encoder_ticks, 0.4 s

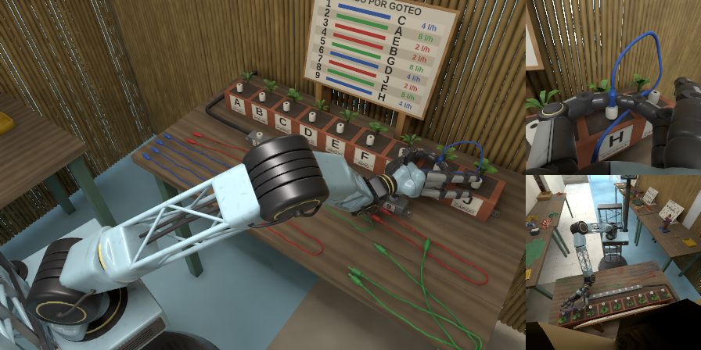R joints 39 57 31 97 -6 -57 68, 990 -271 135, 97 -26 -2, -26 -97 -1, 7, tips 0 -18 157, 30 107 170, 0 13 159, -30 108 170. Torso joints 451. Base. Camera 120 -594 953, 42 56 -72, 76 -65 -6
2493,2699,2403,3155,1979,1402,2822,7,0,-18,157,30,107,170,0,13,159,-30,108,170,451,0,0,2048

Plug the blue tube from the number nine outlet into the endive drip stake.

2494,2678,2406,3191,2003,1385,2814,25,0,-25,158,30,125,157,0,22,160,-30,125,157,451,0,0,2048
